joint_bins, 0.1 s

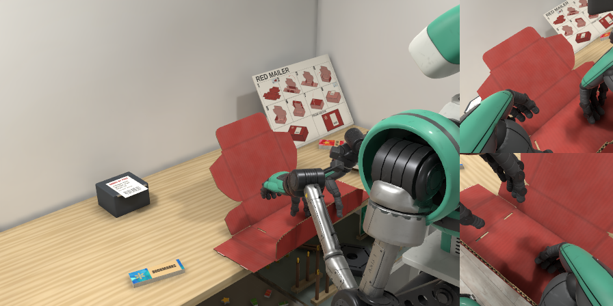R joints 44 41 -61 109 51 -67 49, 418 -43 853, -33 24 -91, 92 28 -26, 79, tips 15 -1 124, 21 94 126, 4 93 125, -12 91 121, -28 95 107. L joints 2 16 -20 128 9 -65 19, 452 76 919, 24 -22 -94, -94 18 -28, 61, tips 16 -11 125, 21 -86 125, 4 -87 125, -12 -87 122, -27 -88 109. Torso joints 299. Base. Camera -409 977 1644, 70 -58 -42, -65 -76 -3

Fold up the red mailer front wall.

128 128 128 128 128 128 128 223 128 128 128 128 128 128 128 128 128 128 128 128 128 128 128 127 132 133 131 136 126 126 184 128 128 128 128 128 128 128 128 128 128 128 128 128 128 128 128 128 128 128
